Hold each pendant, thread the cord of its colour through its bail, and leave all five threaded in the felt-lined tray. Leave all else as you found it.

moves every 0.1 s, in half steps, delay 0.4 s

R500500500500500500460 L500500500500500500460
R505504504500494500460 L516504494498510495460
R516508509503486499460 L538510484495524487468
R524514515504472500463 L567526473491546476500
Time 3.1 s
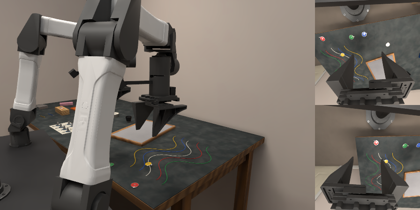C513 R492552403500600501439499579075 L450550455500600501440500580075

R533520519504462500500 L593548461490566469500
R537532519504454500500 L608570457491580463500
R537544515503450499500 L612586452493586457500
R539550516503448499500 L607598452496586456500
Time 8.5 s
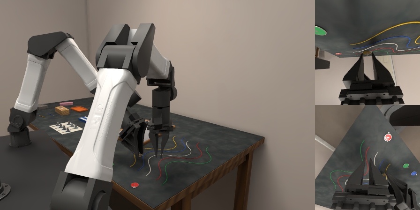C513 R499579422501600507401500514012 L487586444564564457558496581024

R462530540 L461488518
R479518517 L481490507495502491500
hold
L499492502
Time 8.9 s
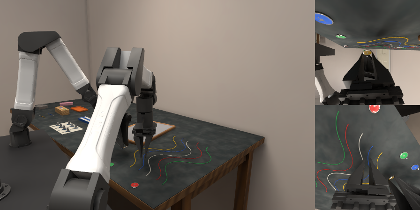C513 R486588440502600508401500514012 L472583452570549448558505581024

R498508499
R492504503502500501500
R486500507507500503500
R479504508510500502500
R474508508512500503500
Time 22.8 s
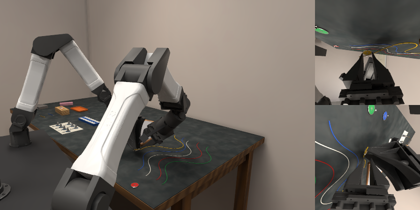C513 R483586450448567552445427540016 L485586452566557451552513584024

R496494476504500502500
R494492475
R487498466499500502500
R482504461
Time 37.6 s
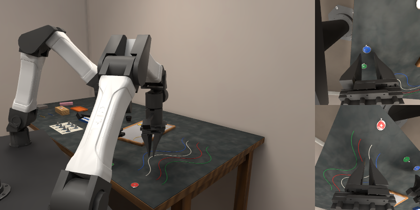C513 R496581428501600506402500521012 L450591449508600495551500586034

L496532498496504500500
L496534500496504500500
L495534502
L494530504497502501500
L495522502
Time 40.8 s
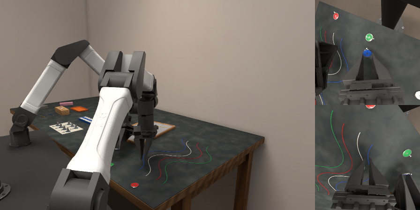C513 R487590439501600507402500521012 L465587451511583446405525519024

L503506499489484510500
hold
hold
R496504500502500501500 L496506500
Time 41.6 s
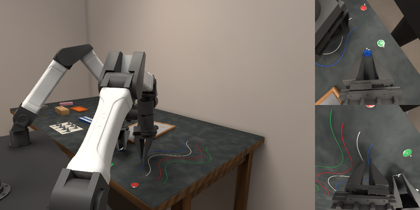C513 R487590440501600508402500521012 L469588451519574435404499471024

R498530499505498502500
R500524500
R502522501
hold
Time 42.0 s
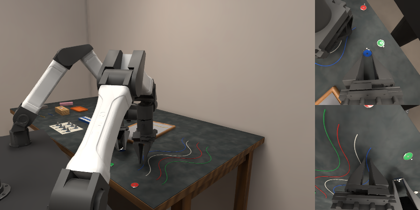C513 R487595439499599511402497521012 L469588451519574435404499471024

R502522501
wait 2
R502522501502500501494 L500502500497498501500
L502500501500500500500
L503500503
R500522500501500503495
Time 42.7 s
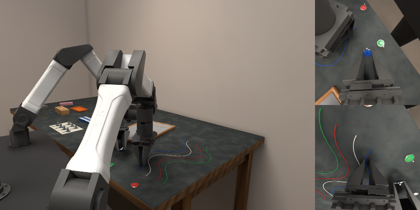C513 R486596439499599512402497520012 L469588451519574435404499471024

hold
R500516500 L506500501
R503490503504508506500 L518500495499498497500
R508464506508518510500 L532500488497498497500
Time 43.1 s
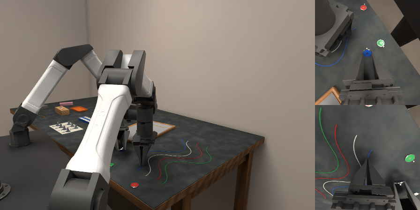C513 R487596439500599512402497520002 L469588451519574435404499471024

R516452507514540522500 L549500474
R527448508521560531500 L561502462495500496500
R538450508524574539500 L566506457
R542456510527582543500 L563510458495500498500
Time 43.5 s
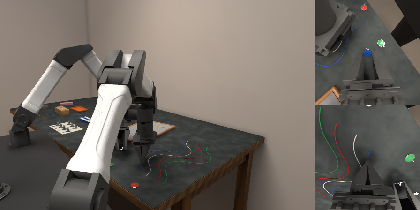C513 R487596439499599513402496521000 L470588451519574435404499471024

R542464510525582547500 L555510466
R538470508522576548500 L544508472496500498500
R530478507518560539500 L531506479
R521482507514542528500 L522504486
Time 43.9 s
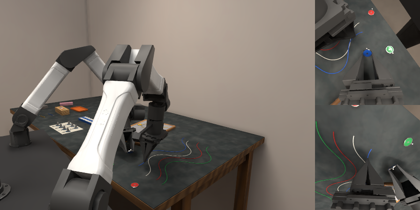C513 R491590439488597522415479548000 L478588446521573435405501470024

R513484506509524515500
L510500493
R503486503
hold
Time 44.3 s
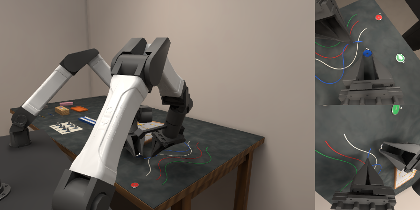C513 R497586441478588541452453574000 L486589442522572434405501470024

R498488504
R495494506502502501500
R493502510499502502500
R492500514498500499500
R486496516
R483492514501500498500
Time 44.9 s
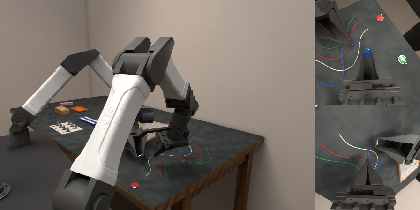C513 R499586441477586545463449578000 L487589441522572434405502470024

R482492505
R488492501
hold
hold
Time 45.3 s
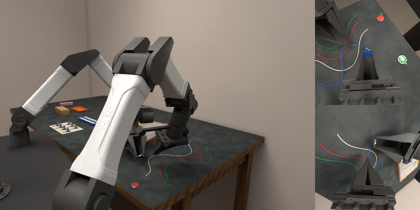C513 R498585443478586545463449578000 L487589441522572434405502470024

hold
R494490504504500502500 L502500495499502497500
R489488504505498504500 L502498496500504496500
R487486505506498507500 L500500496500506496500
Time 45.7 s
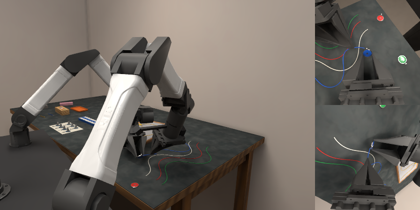C513 R495585443477587545463450578000 L487589441522572434405502470024

L500500496500506496500
R489488504
L502498496499502497500
R495492502
hold
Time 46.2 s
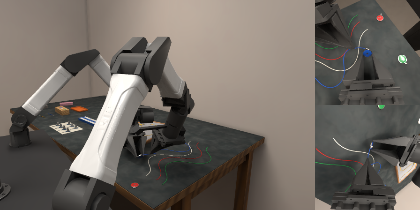C513 R495585444475586545464448578000 L487589441522572434404503471024

R495490502504498502500
R492492503504496502500
R490492502504494502500 L503498499
R496494500 L508498501500500496500
R497496501501500498500 L513498500500498496500
R497496501500502500500 L518500499
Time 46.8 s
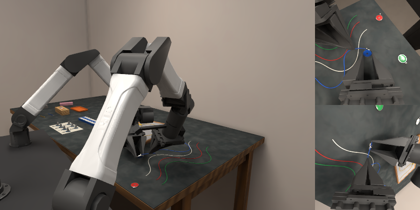C513 R494585444474585546464448577000 L487589441522572434404504472024

L519500502498498499500
L521500503
L520502500497500501500
L520504500
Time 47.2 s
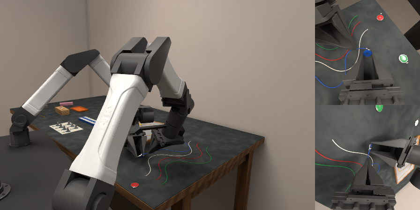C513 R494584444474585546463447577000 L487589441523572435404505471024

L517504501
L513502500
hold
hold
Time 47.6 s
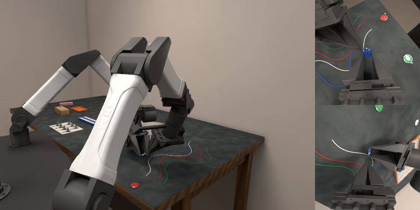C513 R494584444474585546464447577000 L490589442524572435405506471024

hold
R497496501503500499516
hold
R499492497502500501500
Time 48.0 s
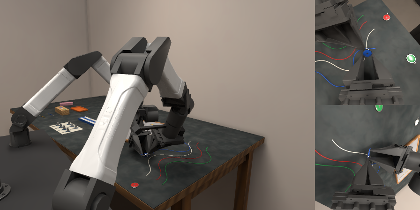C513 R494584444474585546464447577000 L492589443524572435405506471024

R500486496
R498484495
hold
hold
hold
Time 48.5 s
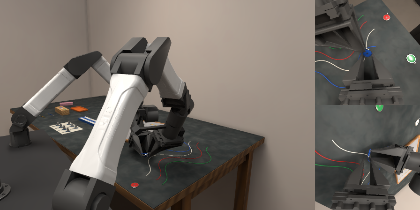C513 R494585444474585546464447577016 L492589443524572435405506471024

R493486497505504494500
R489484495508510488500
R484484491512520479500
R475484487515524472500
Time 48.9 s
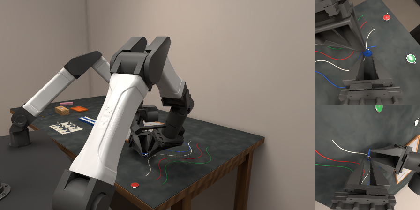C513 R494584443474585546464447577016 L492589443524572435405506471024

R474484486515524472500
R479486488513522475500
R489488495
hold
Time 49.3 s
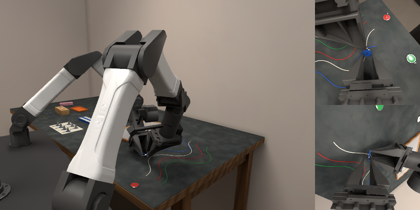C513 R492583442484585551465447577016 L492589443524572435405506471024

hold
R497492501
hold
R495494506
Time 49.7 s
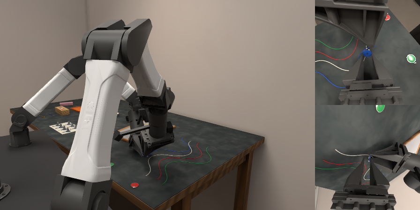C513 R489582440500583556467447578016 L492589443524572435405506471024

R492498512503502499500
R491502516
R494508519
R496510518
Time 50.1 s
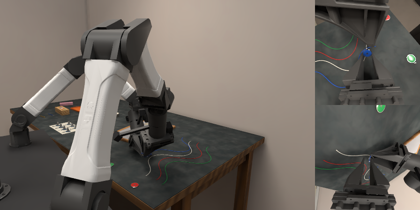C513 R489582440500583556467447578016 L492589443524572435405506471024

R500512515
hold
hold
hold
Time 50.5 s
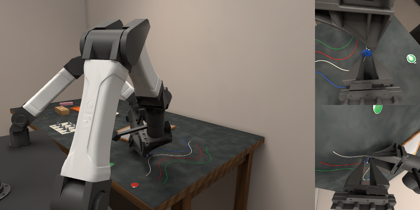C513 R487582442501582557468447578016 L492589443524572435405506471024

R501500512501500498484
hold
hold
hold
R497500503
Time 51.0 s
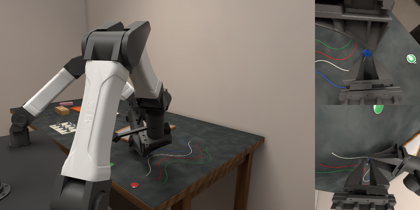C513 R487584442500583556468447578016 L492589443524572435405506471024

R490494498503500499500
R482490492
R470490484
R464488482
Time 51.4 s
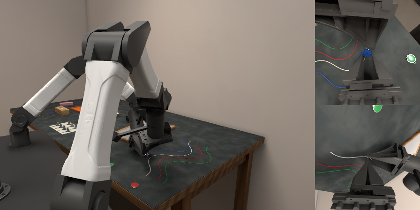C513 R488583443501582557468447578000 L492589443524572435405506471024

R469488486
R479490493
R488492497
hold
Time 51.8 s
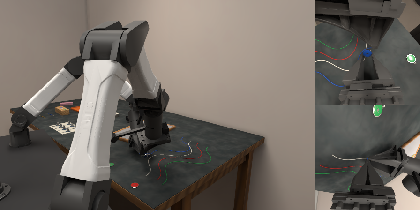C513 R485583441501583556467447578000 L492589443524572435405506471024

hold
hold
R490498508499496497500 L502488521505498498500
R480502515495492496500 L503474546511494494500
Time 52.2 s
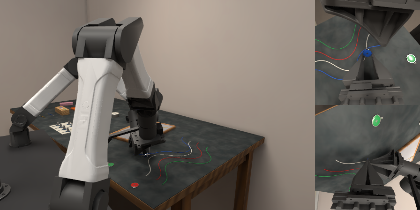C513 R481583439501582557467447578000 L492589443524572435405506471024

R469502525492484494500 L504460574519492491500
R463504534490480493500 L504446598526490487500
R457504536487478494500 L504442612528488486500
R455506532487478494500 L504444616530486487500
R453506531485476493500 L499452618531486490500
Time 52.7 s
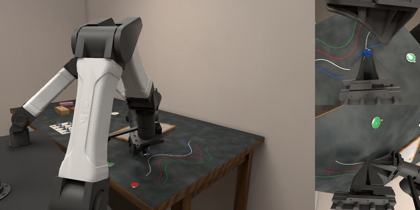C513 R479583439500583556466448578000 L492589445524573437405506470024

R453506531485476493500 L496458619532486493500
R452506533485476493500 L495466623531486494500
R452506533488476492500 L496472624531486494500
R450506532488476492500 L496482624529484498500
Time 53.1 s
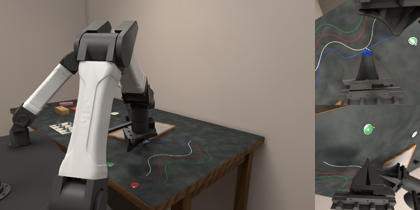C513 R473582445496586551455453576000 L492582462532580450407515465024

R449506534486474492500 L495492623529484500500
R448504536485474493500 L496496625530484501500
R448504536485474493500 L495504627530484503500
R450506532486476492500 L494510625530482503500
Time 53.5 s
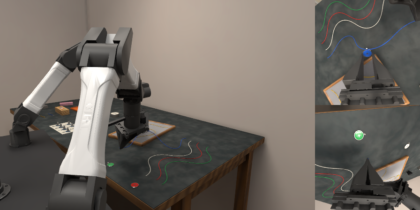C513 R465582451493589545443460572000 L491579482537587467411523461024

R455510532486476492500 L492514624529482504500
R468510536493478492500 L492514628530482503500
R490510546500482491500 L494514634531480503500
R525510560512490488500 L493520640533480504500
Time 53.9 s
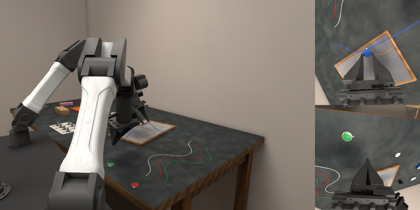C513 R456582458490592538432466565000 L490576502541590486415532458024

R553512577524496487500 L492528643534478507500
R576514579530502487500 L491536645533478509500
R589510585534504487500 L492540639532476508500
R583506579532504488500 L492540619525480507500
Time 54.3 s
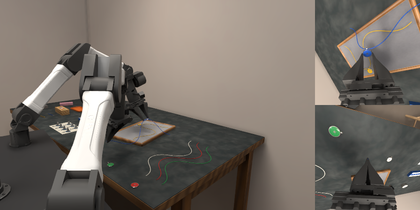C513 R451581465490593534423471557000 L489578523539592506419537455024

R566510563524504491500 L493536593519484506500
R541514536511502494500 L495526559514490504500
hold
hold
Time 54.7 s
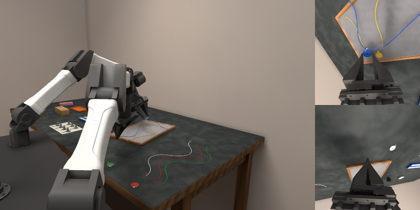C513 R461582478496587549421467551000 L488583546533590528424543452024

L497512512
R507508503501500498500
hold
hold
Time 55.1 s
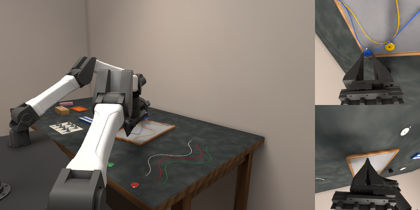C513 R469582486499582558420465549000 L487586557529588538426546451024

hold
hold
hold
hold
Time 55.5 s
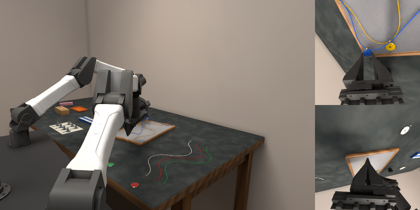C513 R469582486499581559420464548000 L487586557529588538426546451024

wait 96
R523500506511502496500 L499522502497498501500
R544496515521502492500 L500534496497500503500
R560508527526502490500 L499542497
R566514543526502490500 L499542502
R551520552519502491500 L499540502
R532534550 L497538501
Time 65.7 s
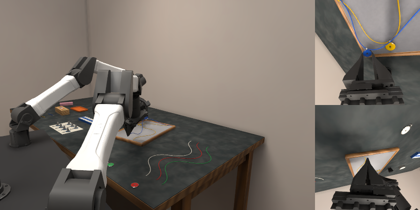C513 R470583487500580559420464548000 L487587557529588538426545451024

R516544538 L496532498497500501500
R509554513497502501512 L496530494497500503507
R506540492494502499500 L496516494497500503500
R505514489495502498500 L490502493497500503500
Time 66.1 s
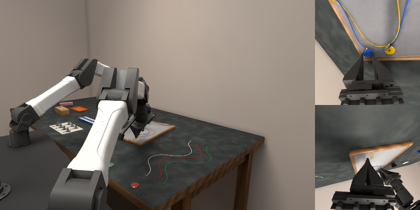C513 R479585492504572569419462544000 L487591557529588538425545451024

R505482485 L488482483496502505500
R502462468 L481464469495508506503
R505444445492500494500 L464446444496522514500
R511424432489496491500 L451436419498540519500
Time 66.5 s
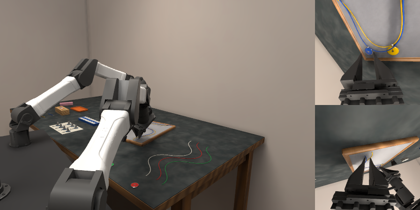C513 R479587497503569572418460542012 L488590558530587539426548452031

R514426416481488485500 L440436396500556524500
R523446396471482482500 L431448381501568527500
R532476381463478481500 L424468369501576531500
R540500373457478483500 L418486366499578530500
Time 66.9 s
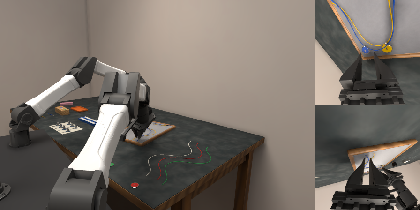C513 R479587492504573568419463545012 L486588554528589536422543454034

R539512371455476484500 L414500366497580530500
R537512372456474486500 L410508369497580530500
R534512377458472490500 L411516372498578528500
R533512379461472493500 L413522372498578523500
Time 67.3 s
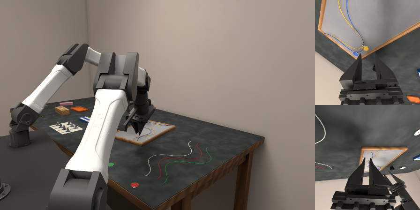C513 R482577476505582557412477540012 L474580536525593527405529486034

R536520382463472494500 L416530376499578522500
R534526386462472496500 L421536383500576520500
R531526404468476498500 L435536402499562517500
R522520427477482498500 L448532426499548513500
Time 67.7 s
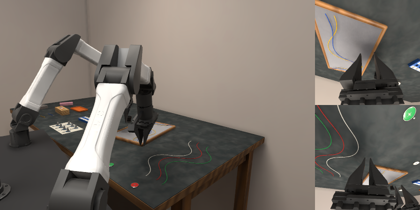C513 R487582455504594534405493530012 L460582514517597515406512531034

R516508455487490499500 L467520456501530507500
hold
hold
hold
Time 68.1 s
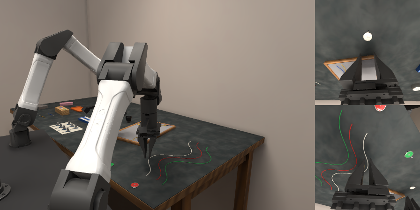C513 R492588436501599512401500515012 L446588493509599507427502568034

R503492497504502500500 L496508500497504501500
R502496501510504502500 L493516501495504502500
R503504503514504502500 L493524501495508502500
R505510504514506502500 L492528503496508500500
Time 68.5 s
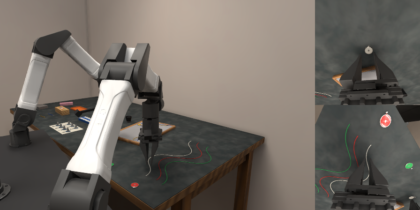C513 R493590431501600507401500511012 L442591488506600506435500576034

R504524500 L492532503496506500500
R502534496505504502500 L494532499496504500500
R502530496 L496530498
R503522499 L496522498
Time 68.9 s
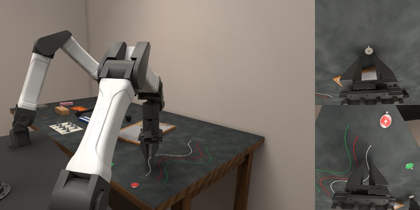C513 R494591431500599511401499512012 L442593488506600504438501578034

L496516498
hold
hold
R503518499502502501494 L496516498497500501488
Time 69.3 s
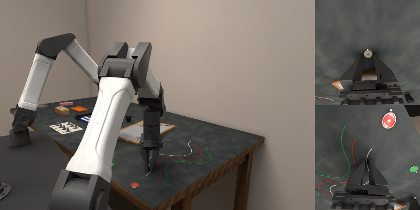C513 R494596431500599513401498513012 L441596488507600503439502579034

hold
hold
hold
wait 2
R500518500501502503495 L505504494496498498500
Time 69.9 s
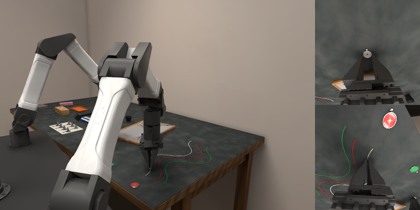C513 R494596431500599513401498513002 L441596489507600503439502579024

L520482485494490495500
R501502503503506503500 L541472464481474494500
R500476509506510507500 L567472436466454493500
R501458518511522514500 L588478413452438494500
R503446532518538524500 L599486398444428498500
R509444544523552530500 L601492390438424505500
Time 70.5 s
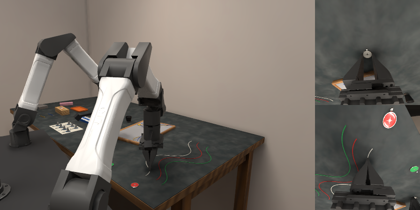C513 R494596431500599513401498513000 L442596487507600501438503578024

R510448546525560536500 L602494388435426512500
R511454544526564540500 L602494386434428520500
R511460544524564544500 L604492387433432527500
R510468542520562547500 L600492392438440531500
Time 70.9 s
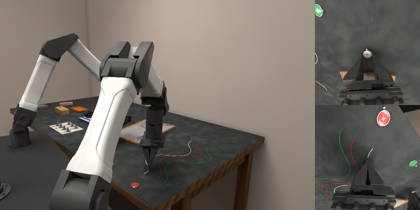C513 R494593431494599516403490524000 L454592475514597481417522551024

R507480534515560549500 L591494401443448533500
R504488530511550543500 L576496420454462529500
R501498522507536534500 L556500444469476519500
R500502515503522521500 L535500467
